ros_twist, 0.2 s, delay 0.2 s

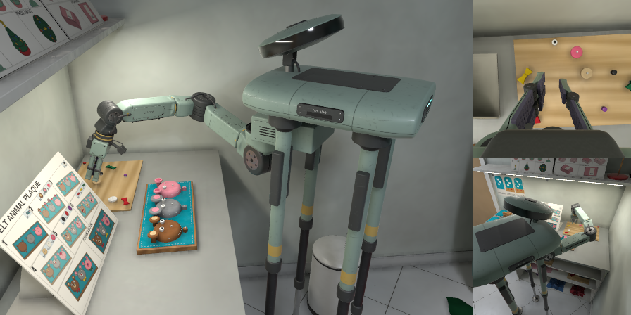R 774 277 103, 29 21 -93, 57 -82 -1, 26. Base. Camera -307 1060 752, 47 -77 -43, -85 -52 1

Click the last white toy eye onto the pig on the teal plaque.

twist: {linear: {x: 0.163, y: 0.099, z: -0.073}, angular: {x: -0.01, y: 0.01, z: -0.06}}
gripper: {position: 0.026}
cmd_vel: {linear: {x: 0.000, y: 0.000}, angular: {z: 0.00}}
